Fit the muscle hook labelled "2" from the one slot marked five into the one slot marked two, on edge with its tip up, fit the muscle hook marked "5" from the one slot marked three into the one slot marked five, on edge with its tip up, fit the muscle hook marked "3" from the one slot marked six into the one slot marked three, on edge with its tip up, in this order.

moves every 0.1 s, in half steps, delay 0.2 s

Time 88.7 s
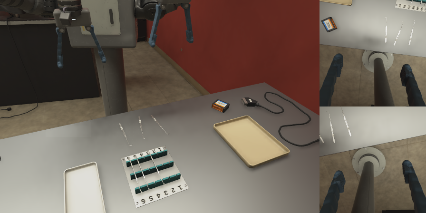C535 R436574415500600500406500466124e353512423 L512559425500600500406500466124e571502482

hold
L495504485
L488508462498500500500
L477516429494500499500
L465524398493498496500
L459532378491498496500
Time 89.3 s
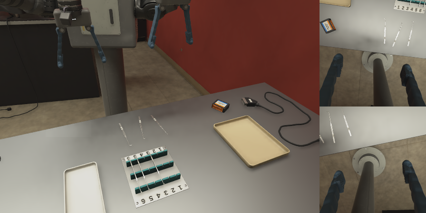C535 R436574415500600500406500466124e353512423 L511559422500600500406500466124e570502481

L455540369489498495460
L456546367488500497460
L455552369486498497460
L457560372486498497460
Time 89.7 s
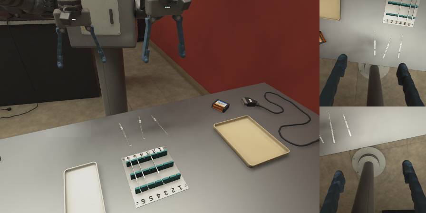C535 R436574415500600500406500466124e353512423 L504564402503600496406501465095e562499467

L458568374486498497460e435522416
L459578380486500497460
L462586385486500497500
L464596394486498497460
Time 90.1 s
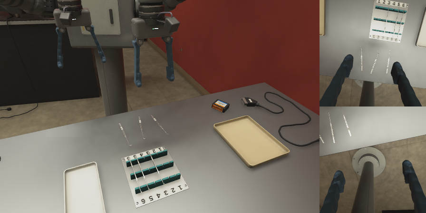C535 R436574415500600500406500466124e353512423 L498573384505599491407501464084e551501452

L467604400486498497463
L470612411486498497500
L475620421486500497500
L479620436488500497500
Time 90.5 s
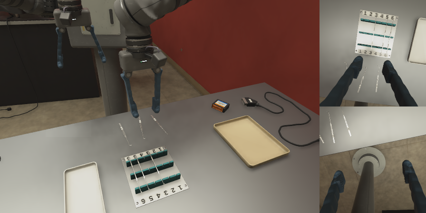C535 R436574415500600500406500466124e353512423 L492590364507599484407501463042e540508439

L484614451488500497500
L489594465490500498500
L493572478492498498500
L497546487
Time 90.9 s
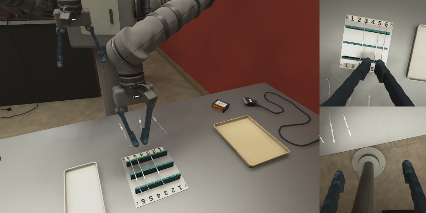C535 R436574415500600500406500466124e353512423 L489607355509598480407500463009e533520431

L497526493496500499500
hold
hold
hold
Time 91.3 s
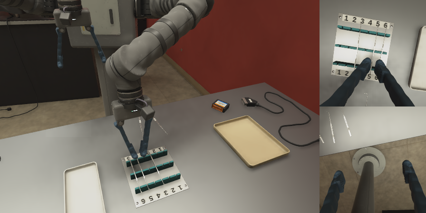C535 R436574415500600500406500466124e353512423 L488616352510597477407500462009e531526428

L502502500
L503516497
L503534495
L501544494
L501546496
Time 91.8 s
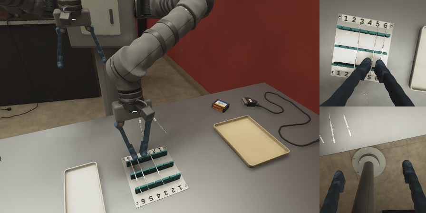C535 R436574415500600500406500466124e353512423 L488617351510597476407500462009e531526428

L500540498
L500532500
L500524500
L500518500
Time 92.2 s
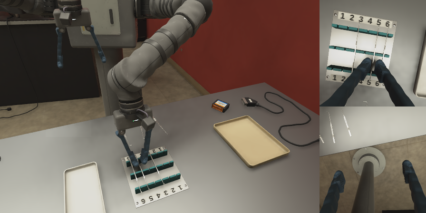C535 R436574415500600500406500466124e353512423 L488624351510597476407500462009e530531427

hold
hold
hold
L500500500500500500491
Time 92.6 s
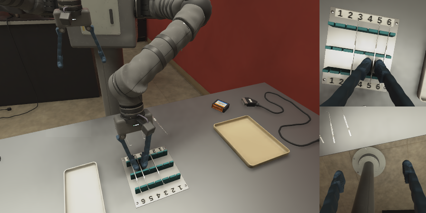C535 R436574415500600500406500466124e353512423 L488628351510597476407500462009e530533427

hold
hold
hold
hold
hold
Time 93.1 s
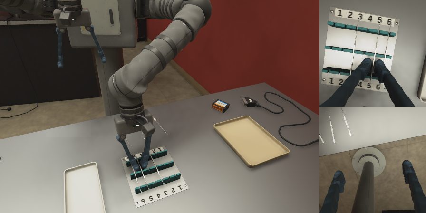C535 R436574415500600500406500466124e353512423 L488628351510597476407500462003e530533427

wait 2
L500492500
L500482500
L500470500
L502462500
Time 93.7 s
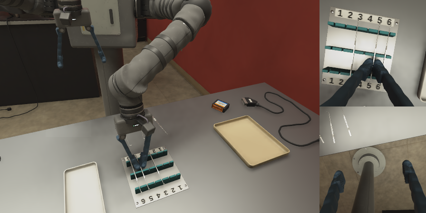C535 R436574415500600500406500466124e353512423 L488627351510597476407500462000e530533427

L517462506
L538468515
L562480524
L575494529
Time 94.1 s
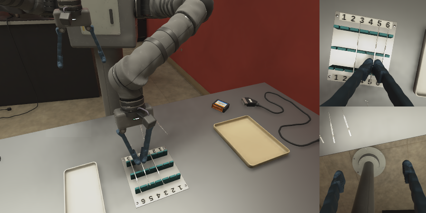C535 R436574415500600500406500466124e353512423 L490622351510597476407500462000e531529428

L569512530
L554526522
L534530514
L517526506
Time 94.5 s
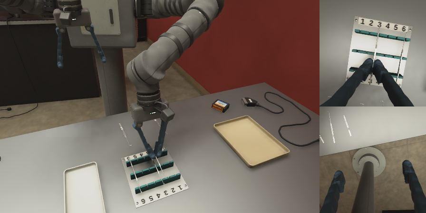C535 R436574415500600500406500466124e353512423 L501621356509597476407500463000e540527433

hold
hold
hold
hold
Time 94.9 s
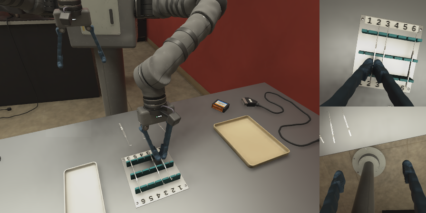C535 R436574415500600500406500466124e353512423 L504625357510597476407500462000e543529434

L500502500
L500504500
L500506500
L500508500
L500512500
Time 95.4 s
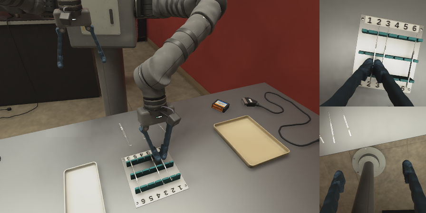C535 R436574415500600500406500466124e353512423 L504625357510597476407500462000e543529434

L500514500
L500514500
L500510500
hold
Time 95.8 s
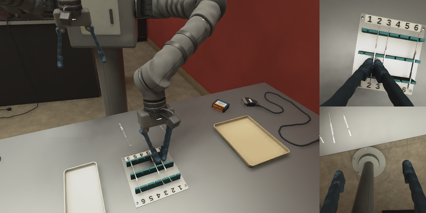C535 R436574415500600500406500466124e353512423 L504627357510597476407500462000e543530434

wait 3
L500502500500500500510
L500502500500500500503
L500500500
L500492500
L500482500
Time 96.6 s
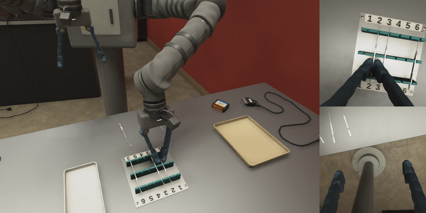C535 R436574415500600500406500466124e353512423 L504628357510597476407500462000e543531434

L500468500
L498460500
L493464496
L483472494
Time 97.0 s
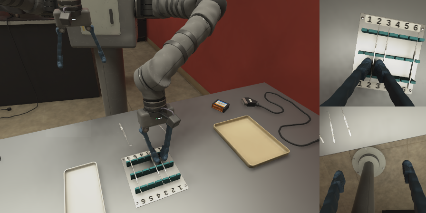C535 R436574415500600500406500466124e353512423 L504626357510597476407500463008e543530434

L475488490
L474500490
L477510491
L485514493
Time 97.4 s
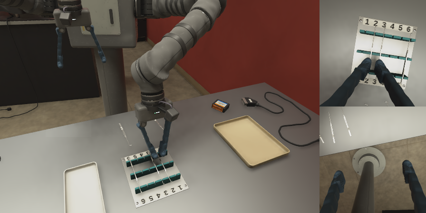C535 R436574415500600500406500466124e353512423 L502621356510597476407500462008e542527434

L493512496
hold
hold
hold
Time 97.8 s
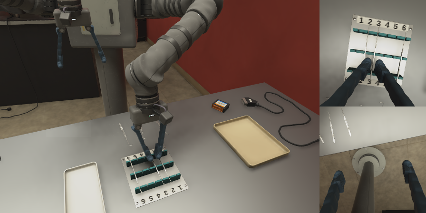C535 R436574415500600500406500466124e353512423 L499622355510597476407500462008e539528432

hold
L500508500
L500516500
L500522500
L500522500
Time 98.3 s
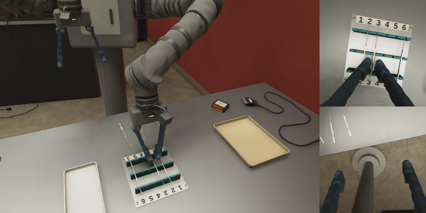C535 R436574415500600500406500466124e353512423 L498623355510597476407500462008e539529432

L500520500
L500516500
hold
L500506500
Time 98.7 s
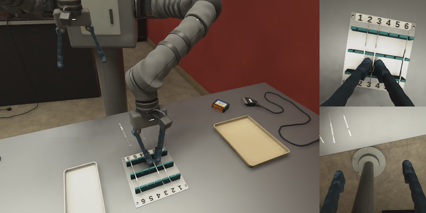C535 R436574415500600500406500466124e353512423 L498626355510597476407500462008e539531431

hold
L500502500500500500492
L500500500
hold
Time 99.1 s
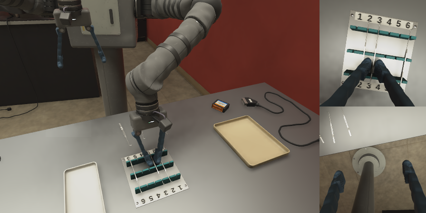C535 R436574415500600500406500466124e353512423 L498628355510597476407500462008e539532431

hold
hold
hold
hold
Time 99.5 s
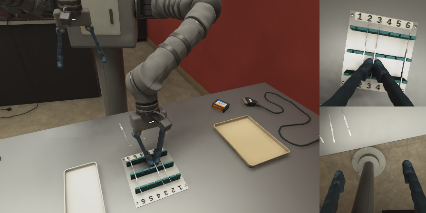C535 R436574415500600500406500466124e353512423 L498628355510597476407500462000e539532431

hold
L500492500
L500482500
L500468500
L498462500
L489462495
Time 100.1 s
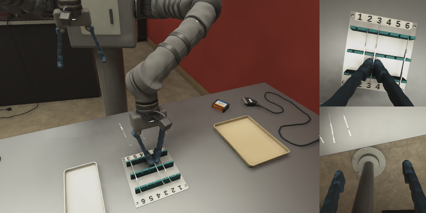C535 R436574415500600500406500466124e353512423 L498627355510597476407500462000e539531431

L475468490
L460482485
L449494480
L451512481
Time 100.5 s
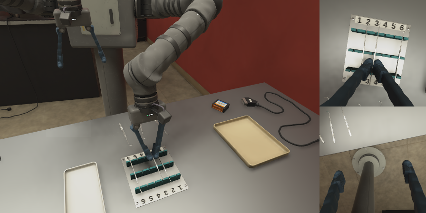C535 R436574415500600500406500466124e353512423 L497621354510597476407500463000e538528432

L462526485
L479530491
L489524495
L497516497
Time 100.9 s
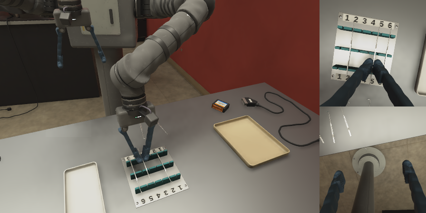C535 R436574415500600500406500466124e353512423 L490622351510597477407500462000e531529428

L498508500
hold
hold
hold
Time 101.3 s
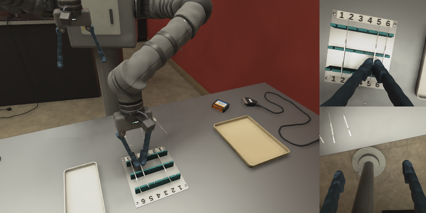C535 R436574415500600500406500466124e353512423 L488625351510597476407500462000e530531427

L500502500
L500504500
L500508500
L500512500
L500514500
L500514500
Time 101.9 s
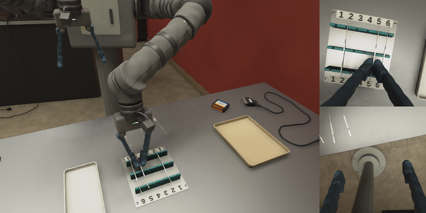C535 R436574415500600500406500466124e353512423 L488626351510597476407500462000e530531427

L500510500
L500506500
hold
hold
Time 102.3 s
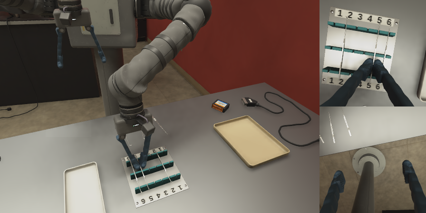C535 R436574415500600500406500466124e353512423 L488628351510597476407500462000e530533427

hold
L500500500500500500510
L500500500500500500503
L500496500
L500486500
L496474499
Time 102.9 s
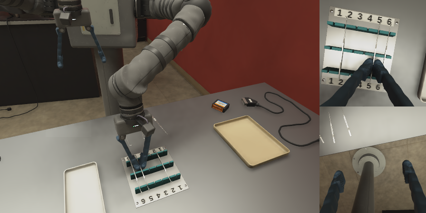C535 R436574415500600500406500466124e353512423 L488628351510597476407500462007e530533427

L496462499
L494460499
L489466495
L479480491
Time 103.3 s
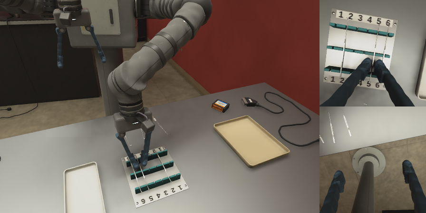C535 R436574415500600500406500466124e353512423 L488625351510597476407500463008e530531427

L474494488
L476506489
L483514492
L489514495
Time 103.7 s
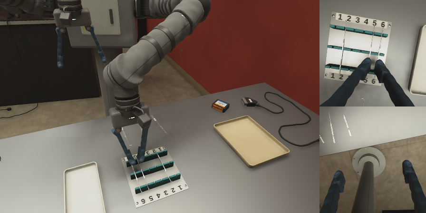C535 R436574415500600500406500466124e353512423 L485621350510597476407500463008e528529426

L494510499
L498504500
hold
hold
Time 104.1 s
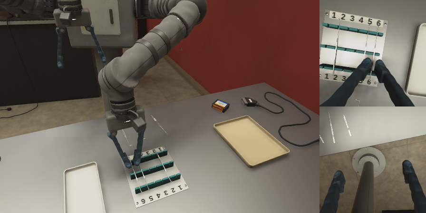C535 R436574415500600500406500466124e353512423 L483623349510597476407500462008e525531425

L500508500
L500516500
L500522500
L500524500
L500520500
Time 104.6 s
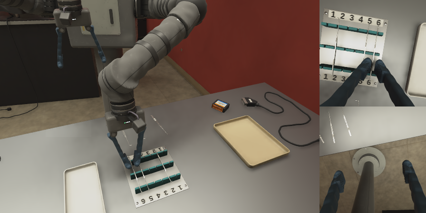C535 R436574415500600500406500466124e353512423 L483624349510597476407500462008e525531425

L500518500
hold
hold
hold
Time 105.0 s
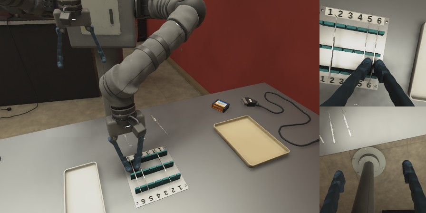C535 R436574415500600500406500466124e353512423 L483627349510597476407500462008e525533425

L500500500500500500492
hold
hold
hold
hold
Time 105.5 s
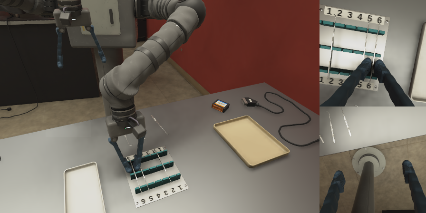C535 R436574415500600500406500466124e353512423 L483628349510597476407500463003e525534425

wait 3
L500492500
L500482500
L500470500
L504462501
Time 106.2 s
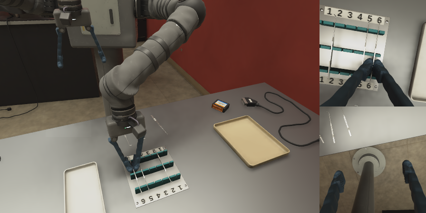C535 R436574415500600500406500466124e353512423 L483627349510597476407500463000e525534425

L517462508
L538468515
L560480524
L575496531
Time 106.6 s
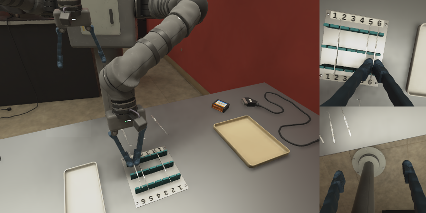C535 R436574415500600500406500466124e353512423 L484621349510597476407500463000e526530426

L570512528
L554526522
L532530513
L517526508
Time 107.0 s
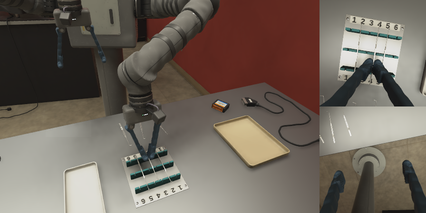C535 R436574415500600500406500466124e353512423 L495621353510597476407500463000e536528430

hold
L502508500
hold
hold
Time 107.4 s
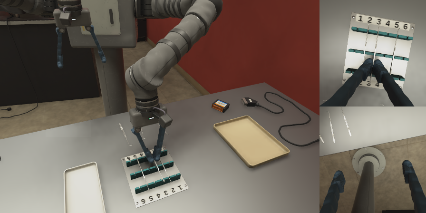C535 R436574415500600500406500466124e353512423 L498625355510597476407500462000e539530432

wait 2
L500502500
L500504500
L500508500
L500512500
L500514500
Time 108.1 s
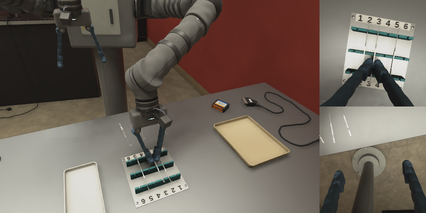C535 R436574415500600500406500466124e353512423 L498625355510597476407500462000e539530432

L500514500
L500510500
hold
hold
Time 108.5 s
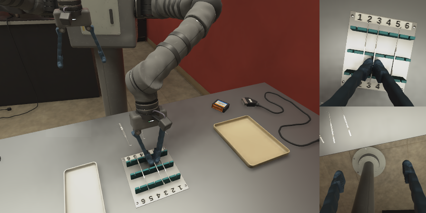C535 R436574415500600500406500466124e353512423 L498627355510597476407500463000e539531431

hold
L500500500500500500510
L500500500500500500503
L500496500
L500488500
L500474500
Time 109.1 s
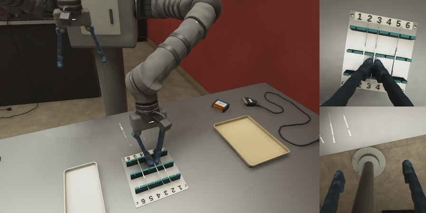C535 R436574415500600500406500466124e353512423 L498628355510597476407500463000e538532431

L504460501
L499440506
L493420513
L488404528
